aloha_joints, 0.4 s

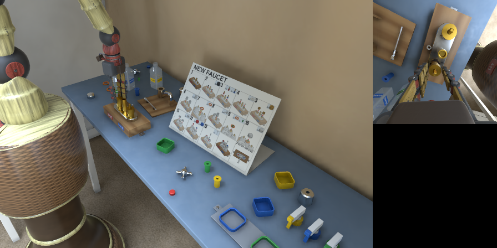R joints -7 2 42 113 0 23 78, 421 51 105, -1 0 -100, -94 -34 1, 38. Torso joints 280. Base. Camera -104 -1052 809, 52 62 -59, 77 -64 0
[-0.127, 0.028, 0.738, 1.972, 0.002, 0.407, 1.354, 0.29, 0.280, 0.000, 0.000, 0.000]

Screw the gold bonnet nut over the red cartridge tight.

[-0.126, 0.024, 0.740, 1.973, 0.002, 0.404, 0.443, 0.29, 0.280, 0.000, 0.000, 0.000]
